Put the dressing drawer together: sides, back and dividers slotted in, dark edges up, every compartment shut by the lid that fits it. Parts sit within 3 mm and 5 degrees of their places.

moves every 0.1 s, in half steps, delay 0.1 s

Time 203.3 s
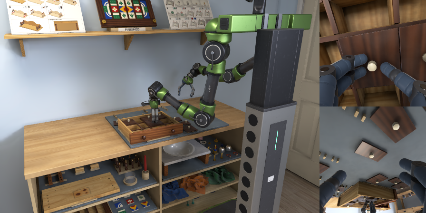C519 R544648753483587453593499464083t500449646i512549647m488550646e623599703 L485661646500600495477505597019t500520645i512484646m488484647e561637595

L496454508500498500500t500495500m500502500
L493458516500496500500t500499500i500501500m500501500
L479472539502492500500t500496499i500503499m500504499
L460486569502486500500t500499500i500501500m500501500
L443492598502480500500t500496499i500503499m500503499
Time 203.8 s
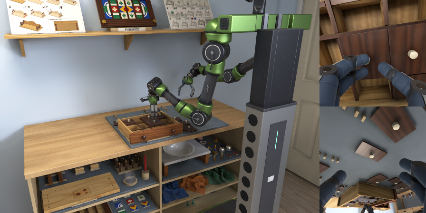C519 R544648753483587453593499464083t500449646i512549647m488550646e623599703 L482654652500600496474504596012t500516645i512487646m488487646e554635599

L434496614504476500500t500500501i500499501m500498501
L430498620504476502500
L430500620504476502500
L434506614504476504500i500499500m500499500
L441516606504478504500
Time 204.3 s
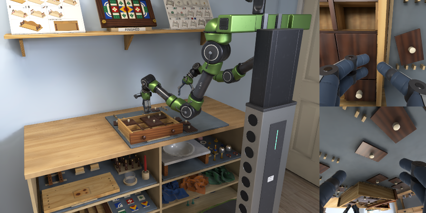C519 R544648753483587453593499464083t500449646i512549647m488550646e623600703 L468655676501600497458503591013t500516646i512486647m488485647e540629613

L449530592504480504500
L456542577504484502500
L468542555502488502500
L483528531
hold
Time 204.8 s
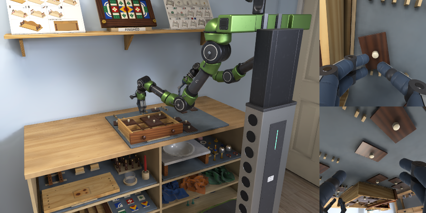C519 R544648753483587453593499464083t500449646i512549647m488550646e623600703 L459662691501600499448501586013t500516646i512486647m488485647e533623622

L500502502
hold
hold
L502528498502500500500
L502556498t500495500i500504500m500504500
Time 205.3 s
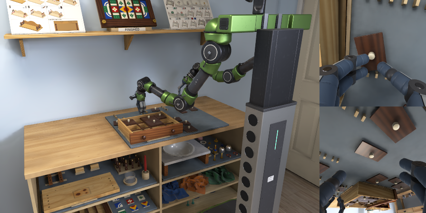C519 R544648753483587453593499464083t500449646i512549647m488550646e623600703 L459665691500600500448500585013t500516646i512486647m488485647e533623622

L504568498502498500500t500494500i500505500m500505500
L502556498t500494500i500505500
L502534498t500494500i500505500m500505500
Lt500499500i500505500m500505500
Lt500499499i500500499m500505500
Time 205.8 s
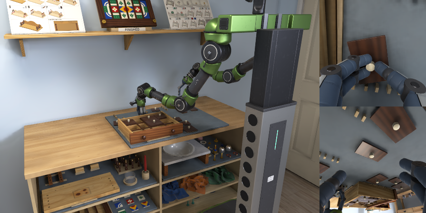C519 R544648753483587453593499464083t500449646i512549647m488550646e623600703 L458673692500600500447500585003t500510647i512490647m488490647e534624621

L504498498t500497499i500502499m500502499
L504468498t500493497i500504498m500503498
L504432498t500491497i500505499m500504498
L502398494500502502500i500506498m500505498
L504388488m500506498
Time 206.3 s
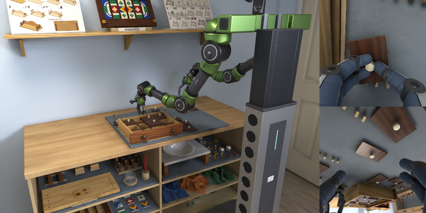C519 R544648753483587453593499464083t500449646i512549647m488550646e623600703 L459665691500600500447500585002t500509646i512490647m488490647e534624621

L503408478
L505436466500504500500
L504464434500508498500
L507480402500512498500
L508490374500514500500
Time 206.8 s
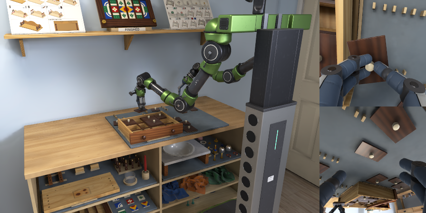C519 R544648753483587453593499464083t500449646i512549647m488550646e623600703 L459653682500600501451499587002t500509646i512490647m488490647e534625617

L509496360500516500500
L509498356500516500500
L509498354498516500500
L509498356498518500500
L509500356498518500500
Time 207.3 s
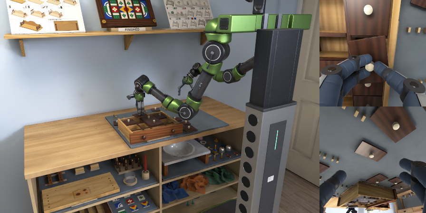C519 R544648753483587453593499464083t500449646i512549647m488550646e623600703 L460652653499600501461499592002t500509646i512490647m488490647e540631603

L507500358500518500500
L507500358500516500500
L508502364500516500500
L510506370498514498500
L508512384498514498500
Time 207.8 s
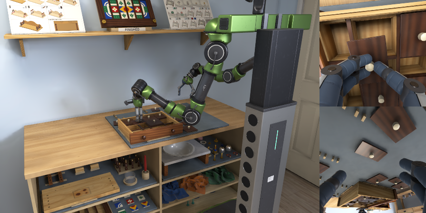C519 R544648753483587453593499464083t500449646i512549647m488550646e623599703 L461653622499600501473499596002t500509646i512490647m488490647e544633594

L507516402498510500500
L506514436498508500500
L505508466
hold
hold
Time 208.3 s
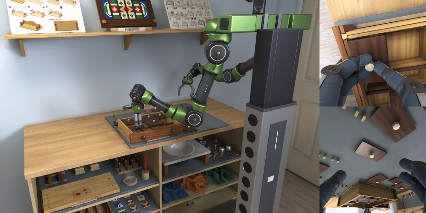C519 R544648753483587453593499464083t500449646i512549647m488550646e623599703 L462655611500600500478500597002t500509646i512490647m488490647e545634590

hold
L502500502496498500500
L502504506492498500500
L502514506
L502522504
L502526500
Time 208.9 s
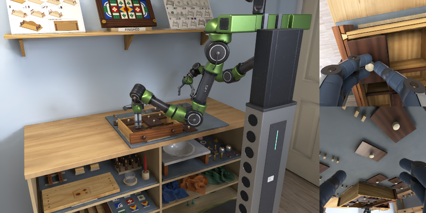C519 R544648753483587453593499464083t500449646i512549647m488550646e623599703 L462657612500600497477503597002t500509646i512490647m488490647e546634591

L502524496t500495498i500505498m500505498
L504516496t500498499i500502499m500502499
Lt500501500i500499500m500499500
Lt500502500i500498500m500498500
Lt500503500i500496500m500496500
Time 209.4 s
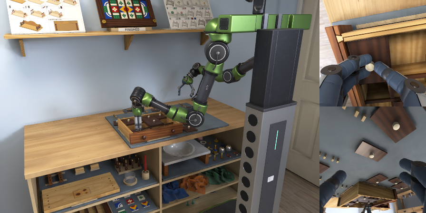C519 R544648753483587453593499464083t500449646i512549647m488550646e623599703 L462661612500600497477503597005t500511646i512489647m488489647e547634591

L502498500t500504500i500495500m500495500
Lt500506499i500495499m500495499
Lt500504499i500498499m500498499
Lt500502500m500500499
Li500501500m500501500
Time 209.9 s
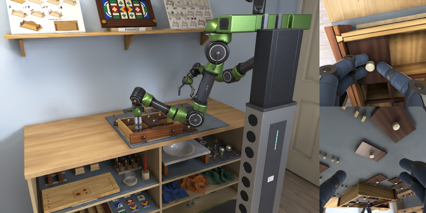C519 R544648753483587453593499464083t500449646i512549647m488550646e623599703 L462661612500600497477503597014t500516646i512485646m488485647e547634591

Lm500501500
hold
L504494500m500501500
L504476500
L508458504
L514456508
L525466517500502500500
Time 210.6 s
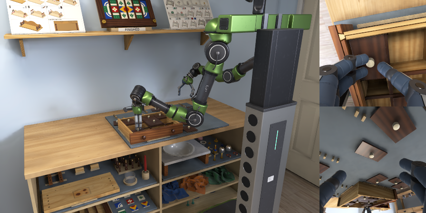C519 R544648753483587453593499464083t500449646i512549647m488550646e623599703 L462656612500600497477503597014t500516646i512485646m488485646e546634591

L551480538500504500500
L580490559500506500500
L603494577502506500500
L611496582502508500500
L613498586
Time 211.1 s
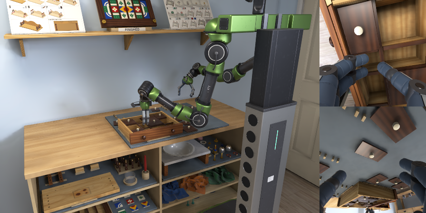C519 R544648753483587453593499464083t500449646i512549647m488550646e623599703 L477654624499600497480503598014t500516646i512485646m488486646e557636592

L615498586502508500500
L615500586502508498500
L615500584504508498500
L615500584504508498500
L615500584
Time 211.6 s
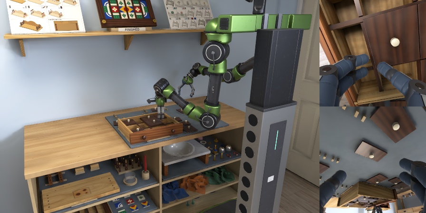C519 R544648753483587453593499464083t500449646i512549647m488550646e623599703 L500654642499600498486502599014t500516646i512485646m488486646e571637589

L613500586502506500500
L613502586502508500500
L611506584
L609508581504508498500
L605518577504506498500
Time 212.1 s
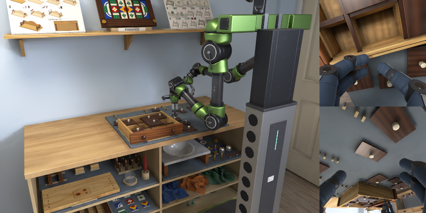C519 R544648753483587453593499464083t500449646i512549647m488550646e622599703 L525655661499600499491501600014t500516646i512485646m488486646e576637584

L596526573504506498500
L586536565502506498500
L572538554
L549530534502504500500
hold
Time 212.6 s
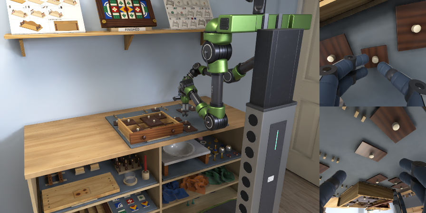C519 R544648753483587453593499464083t500449646i512549647m488550646e623599703 L540662673500600499494501600014t500516646i512485646m488486646e575637582

hold
hold
hold
L500530500
L500558500500498498500t500495500i500504500m500504500
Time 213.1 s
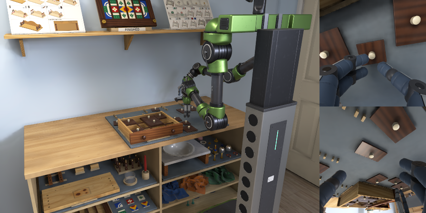C519 R544648753483587453593499464083t500449646i512549647m488550646e623599703 L540663673500600500495500600014t500516646i512485646m488486646e575637581

L500570500t500494500i500505500m500505500
L502556500t500494500
L502534500t500494500i500505500m500505500
L502516498t500499500i500505500m500505500
Lt500499499i500500499m500505500
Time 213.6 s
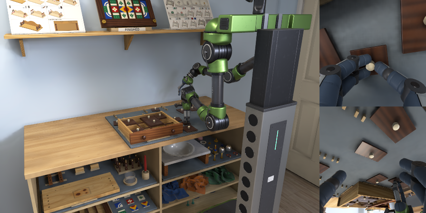C519 R544648753483587453593499464083t500449646i512549647m488550646e623599703 L540673674501600500494500600003t500510646i512489647m488490647e576637579

L502500496t500497499i500502499m500502499
L500472498t500493497i500504498m500503498
L498442494t500491497i500505499m500504498
L486422486
L471422473500498500500i500506498m500505498
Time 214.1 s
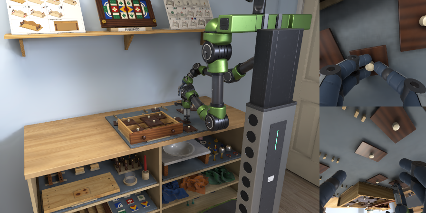C519 R544648753483587453593499464083t500449646i512549647m488550646e623599703 L540667673501600500494500600002t500509646i512489647m488490647e576637580

L448426454500496500500t500494498
L432428438500494500500
L418442427500494502500
L411460421498494502500
L403478415498492502500
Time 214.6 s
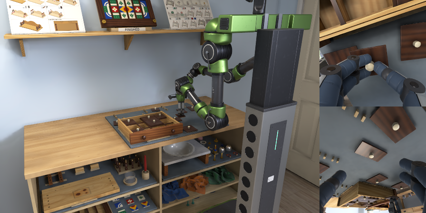C519 R544648753483587453593499464083t500449646i512549647m488550646e623599703 L524653660500600500490500599002t500509646i512489647m488490647e576637583

L397488411498492500500
L393494407500492500500
L391496406500492500500
L393498403500492502500
L393498403498492502500
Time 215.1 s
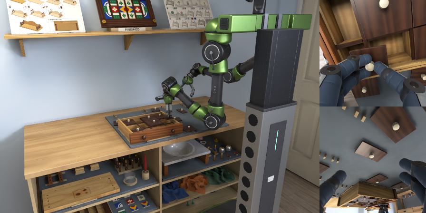C519 R544648753482587453593499464083t500449646i512549647m488550646e623599703 L504652643501600501485499599002t500509646i512489647m488490647e573637588

L393500403498492502500
L395500407498492500500
L401502413498492500500
L413504423498492500500
L436512442
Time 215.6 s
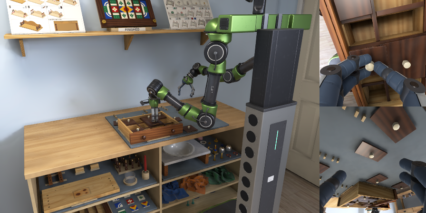C519 R544648753483587453593499464083t500449646i512549647m488550646e623599703 L483653625501600500479500598002t500509646i512489647m488490647e561637591

L459516461500496502500
L481514479
L494506490
hold
hold
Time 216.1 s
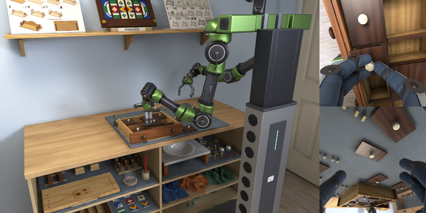C519 R544648753483587453593499464083t500449646i512549647m488550646e623599703 L477655620500600500477500597002t500509646i512489647m488490647e558636591

hold
R533494515500510500500 L502504502498500504500
R563490532500522500500 L504508504496500506500
R590492547500532500500 L504518504
R598498551500534502500 L506522502
R594506551500534502500 L504526498
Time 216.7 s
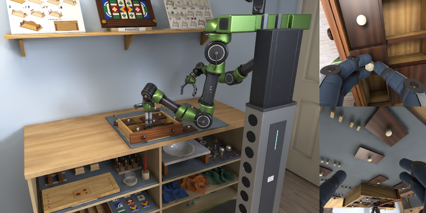C519 R555647759476587456587499451083t500449646i512549647m488550646e630606702 L477658620498600499477501597002t500509646i512489647m488490647e560637591

R584512545500530500500 L502526498t500496498i500505498m500504498
R559510530500520500500 L502518498t500499499i500502499m500502499
Lt500501500i500499500m500499500
R512502504 Lt500502500i500497500m500497500
Lt500503500i500496500m500496500
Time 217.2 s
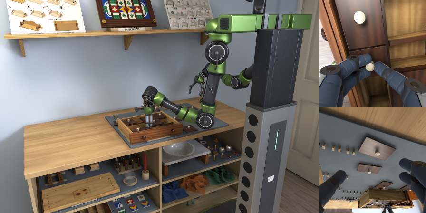C519 R566649765470586460580500440083t500449646i512549647m488550646e637611701 L477661620498600499477501597004t500510646i512489647m488490647e562637591

Lt500504500i500495500m500495500
Lt500506500i500495500m500495500
Lt500506500i500498500m500497500
Li500501500m500499500
Lt500503500
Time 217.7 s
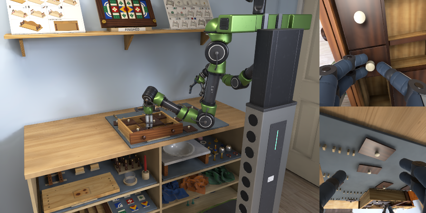C519 R566649766470587460580500440083t500449646i512549647m488550646e637611701 L477661620498600499477501597016t500517646i512484647m488485647e562637591

hold
hold
L502494498t500502500i500499500m500498500
L502476500
L504458504t500501500m500499500
L506456510500502500500t500499500
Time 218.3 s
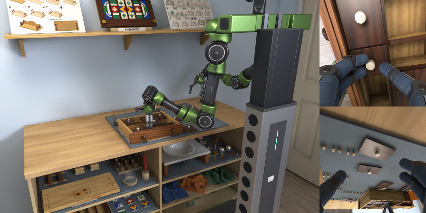C519 R566649766470587460580500440083t500449646i512549647m488550646e637611701 L477659620498600499477501597019t500519646i512484647m488483647e561637591

L513466522
L528480549500504500500
L543490579500504500500t500499500
L553496602500506500500
L560498614502506500500
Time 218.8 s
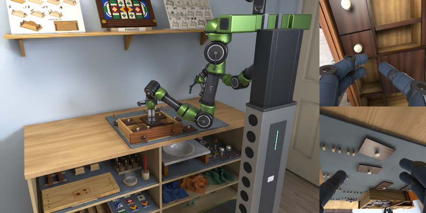C519 R566649765470587460580500440083t500449646i512549647m488550646e637611701 L484654634498600498480501598017t500518645i512484647m488483647e562637592

L564498620502508500500
L566500622502508498500
L566500620502508498500
L564500620502506498500
L564500620502506500500
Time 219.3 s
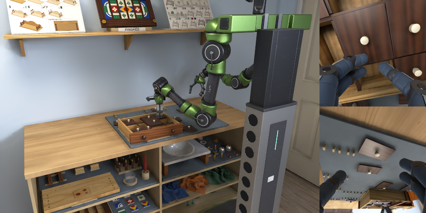C519 R566649766470587460580500440083t500449646i512549647m488550646e637611701 L496654656498600499485501599017t500518645i512484647m488483647e563637595

L564500622502508500500
L564500622502508500500
L564500622502508500500
L564504620502506498500
L564508620502506498500
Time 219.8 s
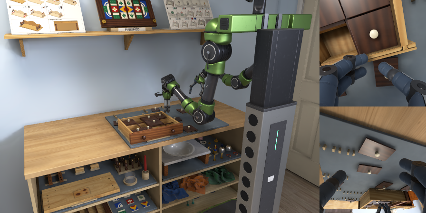C519 R566649766470587460580500440083t500449646i512549647m488550646e637611701 L508655682498600499490501599017t500518645i512484647m488483647e560636603

L562510620502508498500
L562512620502508500500
L562512620502508500500
L564512620502508500500
L562512618
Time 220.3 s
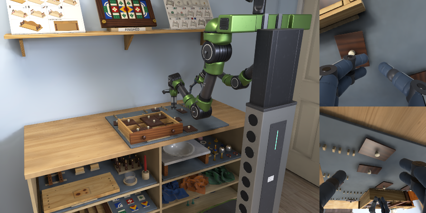C519 R566649766470587460580500440083t500449646i512549647m488550646e637611701 L521658707499600499495501600017t500518645i512484647m488483647e558632617

L562512616502506500500
L560514612502506498500
L557514606502508498500
L551518596
L545520581502506500500
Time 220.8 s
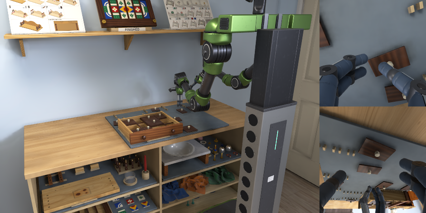C519 R566649766470587460580500440083t500449646i512549647m488550646e637611701 L533661730500600499500501600017t500518645i512484647m488483647e558626632

L530516553
hold
hold
L502498500
L500498498500500500500
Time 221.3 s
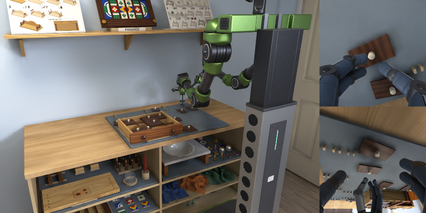C519 R566649766470586460580500440083t500449646i512549647m488550646e637611701 L537663737500600500501500600017t500518645i512484647m488483647e559623637

hold
hold
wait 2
R498496498
hold
hold
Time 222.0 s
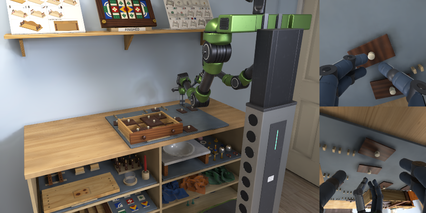C519 R566649766470586460580500440083t500449646i512549647m488550646e637611701 L537663737500600499501501600017t500518645i512484647m488483647e559623637

L500498498
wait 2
L498526496
L498552496502500500500t500496500i500505500m500505500
L498564496t500495500i500506500
L500554498t500495500i500506500m500506500
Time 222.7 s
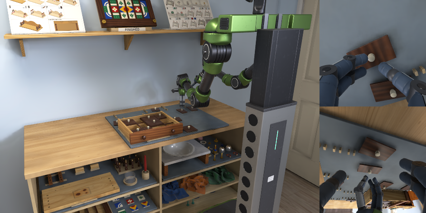C519 R566649766470586460580500440083t500449646i512549647m488550646e637611701 L536668737500600500501500600014t500516645i512486647m488485647e559624636

L500534498t500495500i500507499m500506500
Lt500495500i500506499m500506500
Lt500499499i500502499m500501499
L500500496t500496498i500503498m500504498
R500500498 L500480494t500495497i500503498m500504497
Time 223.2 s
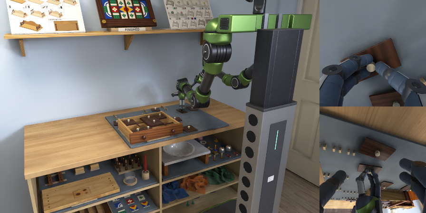C519 R566649766470587460580500440083t500449646i512549647m488550646e637610701 L536673737500600500501500600005t500512645i512491647m488490647e559624636

L496456492t500494498
L489444480
L479448463m500505499
L460456435
L441458410
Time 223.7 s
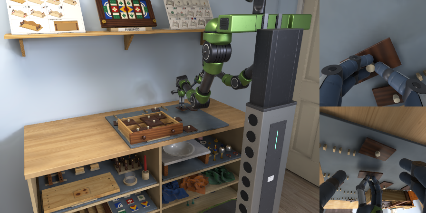C519 R566649766470586460580500440083t500449646i512549647m488550646e637611701 L534666733500600500501500600003t500511645i512492646m488489647e558626633

L428460392
L422460384
L422460382
L422460382
L424462382498502500500
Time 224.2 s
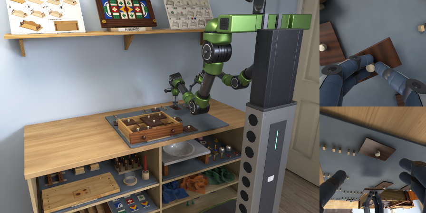C519 R565649766470586460580500440083t500449646i512549647m488550646e637611701 L518657710500600501501499600003t500511645i512492646m488490647e555631620

L422466382
L422476382
L420484381
L420492381
L420496379
